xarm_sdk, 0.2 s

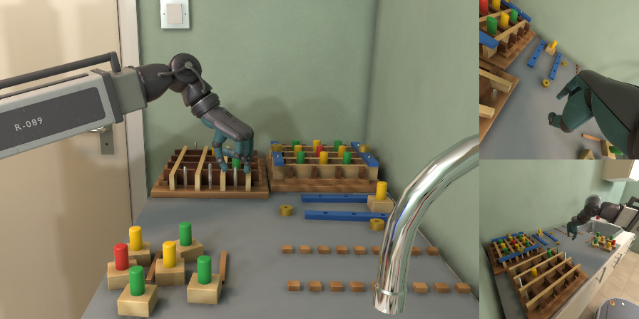R 641 95 1038, 1 1 -100, 88 -48 0, 16, tips 15 23 122, 15 72 123, 6 36 87, -9 32 79, -18 32 70. Base. Camera 395 -814 1338, 26 92 -29, 96 -27 1
arm.set_servo_cartesian([640.7, 94.7, 1037.8, 179.9, -0.7, 61.2])
arm.set_gripper_position(147)
arm.move_thumb(14.6, 23.0, 121.5)
arm.move_index(15.0, 71.7, 123.2)
arm.move_middle(6.4, 36.4, 86.5)
arm.move_ring(-8.7, 31.7, 78.5)
arm.move_little(-18.4, 32.2, 70.3)
base.move(0.0, 0.0, 0.0)

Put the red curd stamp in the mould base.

arm.set_servo_cartesian([639.3, 59.4, 1037.9, 179.7, -0.2, 51.7])
arm.set_gripper_position(148)
arm.move_thumb(14.7, 22.9, 121.6)
arm.move_index(14.6, 71.7, 122.4)
arm.move_middle(6.4, 36.5, 86.7)
arm.move_ring(-8.7, 31.6, 78.1)
arm.move_little(-18.1, 32.2, 70.1)
base.move(0.1, -0.2, 0.0)
